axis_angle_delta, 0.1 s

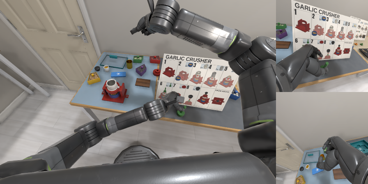R 595 -40 380, 46 66 -59, 82 -57 0, 17, tips 17 25 106, 17 70 108, 7 44 74, -9 40 66, -21 39 59. L 317 -263 117, -14 -75 -64, -98 18 0, 28, tips 15 -17 124, 15 -76 125, 6 -43 74, -10 -40 66, -22 -39 60. Base. Head -5 53. Camera 66 -8 597, 59 -5 -81, -9 -100 0

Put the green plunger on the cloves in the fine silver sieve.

right position: 0.0 0.0 0.0; gripper: 1.7; thumb: 0.0 -0.1 0.0; index: 0.0 0.0 0.0; middle: 0.0 0.0 0.0; ring: 0.0 0.0 0.0; little: 0.0 0.0 0.0
left position: -0.2 -1.0 -1.4; gripper: 2.1; thumb: 0.0 -0.5 0.0; index: 0.0 0.5 0.0; middle: 0.0 0.0 -0.1; ring: 0.0 0.0 0.0; little: 0.0 0.0 0.0
